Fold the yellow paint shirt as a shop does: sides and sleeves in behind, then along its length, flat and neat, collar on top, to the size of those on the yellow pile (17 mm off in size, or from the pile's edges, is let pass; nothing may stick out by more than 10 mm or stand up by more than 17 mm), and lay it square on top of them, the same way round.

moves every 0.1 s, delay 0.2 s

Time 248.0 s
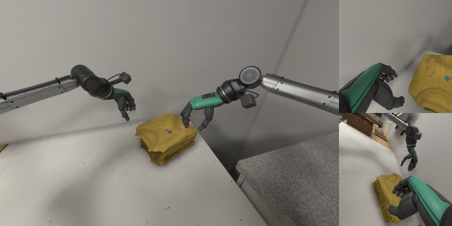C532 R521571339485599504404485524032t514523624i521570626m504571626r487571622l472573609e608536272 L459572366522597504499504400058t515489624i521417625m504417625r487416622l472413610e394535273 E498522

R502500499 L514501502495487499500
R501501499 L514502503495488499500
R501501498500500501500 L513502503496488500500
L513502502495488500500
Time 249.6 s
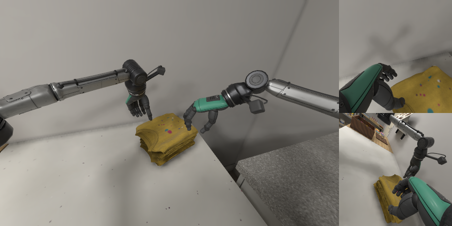C532 R523572337481598504404480521032t515523624i521570626m504571626r487571622l472573609e610538270 L474577369526596495558480421062t515491624i521415625m504415625r487414622l473412610e418531288 E498522

L499513500499499500500
L500517499
R500500499 L500517500
R501500499 L500516500
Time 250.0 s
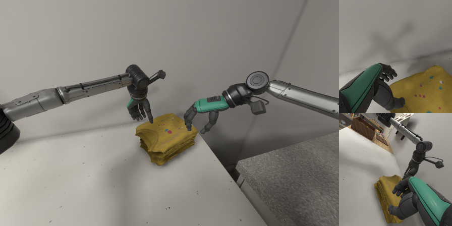C532 R523572337480598504404480520032t515523624i521570626m504571626r487571622l472573609e611538270 L474582369526596494560479423062t515491624i521415625m504415625r487414622l473412610e419533289 E498522

L500510499
hold
hold
hold
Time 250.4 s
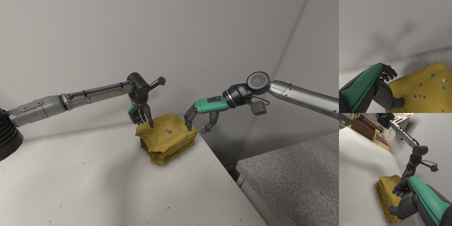C532 R524573337480598504404480520032t514523624i521570626m504571626r487571622l472573609e611538269 L474587369526596494560479423062t515491624i521415625m504415625r487414622l473412610e418535288 E498522

L500501500501500500500
L500502500
L500502500
L500502500t500498500i500502500m500502500r500502500l500501500
L501501499t500494500i499503500m500501500r500506500l500506500
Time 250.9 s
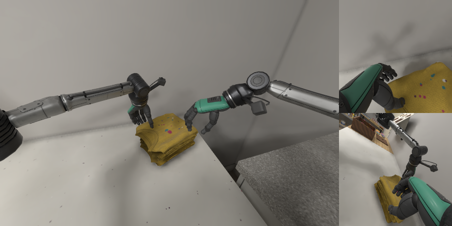C532 R524573337480598504404480521032t515523624i521570626m504571626r487571622l472573609e611538269 L474587369526596495560479423062t515491624i521415625m504415625r487414622l473412610e418536288 E498522

L502500498t500497500m500502500r500502500l500500499
L502499497t500498500i500502500m500501500r500505500l500503499
L502499497t500494500i500504500m500502500r500505500l500504500
L501499498t500497500m500504500r500502500l500503500
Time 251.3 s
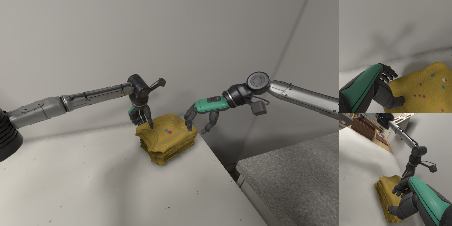C532 R524573337480598504404480520032t515523624i521570626m504571626r487571622l472573609e611538269 L475588369526596495560479423056t515488624i521418625m504416625r487418622l473415609e418536288 E498522

L501498498t500497500i500502500m500501500r500503500l500503500
L501498498t500494499i500504500m500503500r500503500l500504500
L502499497t501489499i500506500m500503500r500504500
L502499497t501490499i500506500m500504500l500503500
